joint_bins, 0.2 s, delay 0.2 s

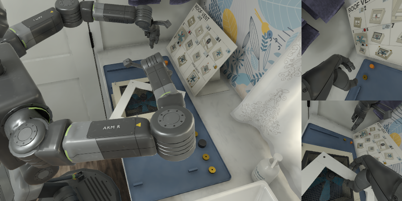R joints 106 41 -107 108 76 -49 38, 490 -96 143, -1 -1 -100, 81 58 -1, 29, tips 15 24 124, 24 68 125, 7 68 125, -10 43 56, -22 42 51. L joints 96 16 -97 59 60 -80 81, 667 154 152, 0 0 -100, -82 -57 0, 28, tips 15 -25 124, 24 -68 125, 6 -68 125, -10 -40 66, -22 -39 59. Torso joints 348. Base. Camera 38 -630 822, 42 53 -74, 80 -61 2

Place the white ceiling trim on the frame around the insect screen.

120 108 137 109 153 129 83 39 128 128 128 128 128 128 128 128 128 128 128 128 128 128 128 128 128 128 128 128 128 128 75 128 128 128 128 128 128 128 128 128 128 128 128 128 128 128 128 128 128 128
